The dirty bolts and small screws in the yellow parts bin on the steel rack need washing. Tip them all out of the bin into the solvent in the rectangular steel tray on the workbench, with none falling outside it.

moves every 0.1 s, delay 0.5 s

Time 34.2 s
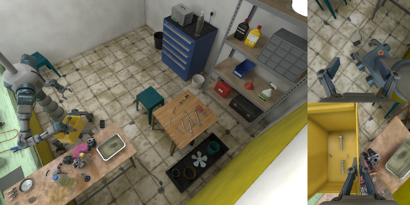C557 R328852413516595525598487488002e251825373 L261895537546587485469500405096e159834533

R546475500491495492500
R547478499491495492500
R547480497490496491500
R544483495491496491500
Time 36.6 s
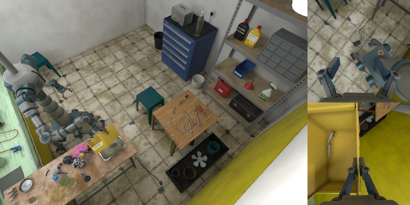C557 R409830391564571469577443527002e301806379 L262895537546588485469500405096e159834533

R492503507488502492500e495509502
R489498515489501493500
R487496518490500494500
R487494517490500494500
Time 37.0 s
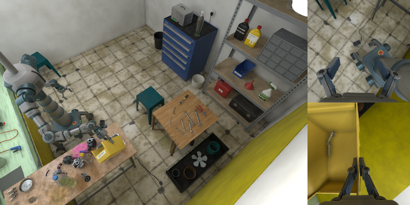C557 R416838377568555452572438530002e302810382 L262895537546588485469500405096e159834533

R488495517490500493500
R488497517490499493500
R488498517490499494500
R487498517490500494500
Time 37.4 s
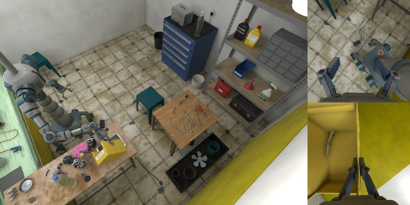C557 R414841377571538441566436538002e300814383 L262895537546588485469500405096e159834533

R487499518490500494500
R488500517490500494500
R488501516490500494500
R488503517490500493500e499509509
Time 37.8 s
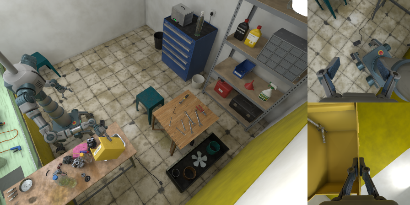C557 R409840386575520437559436549002e297819385 L262895537546588485469500405096e159834533

R489503516491500493500e500508509
R490502514492500495500
R491502512493500496500
R494500507495500497500
